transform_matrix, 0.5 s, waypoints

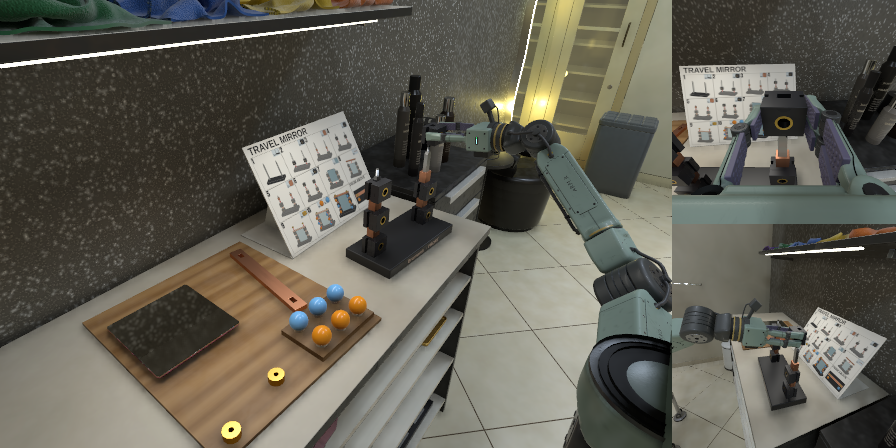R 727 -601 285, 98 -10 -17, -10 -99 0, 49. Base. Camera 320 401 625, 51 -70 -50, -81 -59 1
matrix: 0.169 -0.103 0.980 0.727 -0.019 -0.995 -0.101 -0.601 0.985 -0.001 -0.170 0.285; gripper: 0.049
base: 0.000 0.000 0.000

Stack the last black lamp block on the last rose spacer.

matrix: 0.170 -0.102 0.980 0.730 -0.019 -0.995 -0.100 -0.598 0.985 -0.002 -0.171 0.257; gripper: 0.037
